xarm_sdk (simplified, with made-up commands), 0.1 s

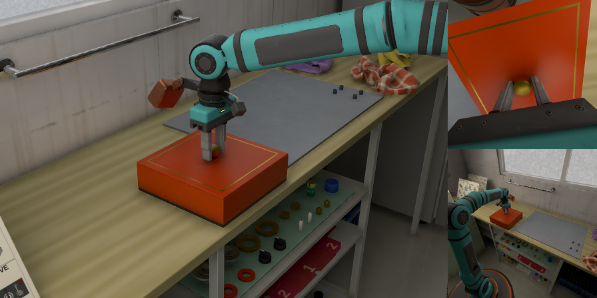R 664 151 895, 0 0 -100, 3 100 0, 37. Base. Camera -25 1103 1507, 51 -73 -46, -82 -57 1
arm.set_servo_cartesian([664.1, 151.2, 895.2, 180.0, -0.1, 178.1])
arm.set_gripper_position(287)
base.move(0.0, 0.0, 0.0)

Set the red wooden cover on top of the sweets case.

arm.set_servo_cartesian([664.5, 150.9, 893.2, 179.9, -0.2, 178.1])
arm.set_gripper_position(388)
base.move(-0.1, 0.2, 0.0)
